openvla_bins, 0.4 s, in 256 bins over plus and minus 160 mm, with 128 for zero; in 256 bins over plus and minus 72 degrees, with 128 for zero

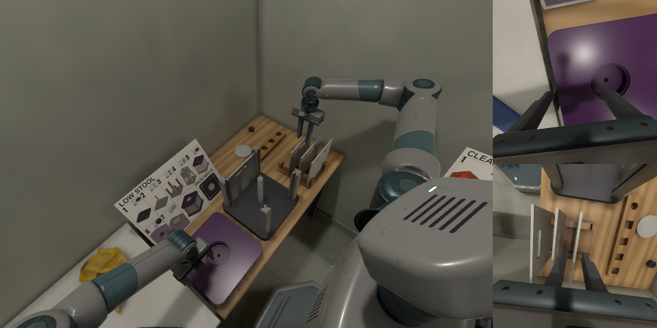R 265 -125 1095, 6 62 78, -77 -48 43, 32. L -174 394 877, 5 62 78, 64 -62 45, 109. Base. Camera 1018, -5 -62 -79

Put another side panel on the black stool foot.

129 145 149 128 128 128 64 128 128 128 128 128 128 217 128 128 128
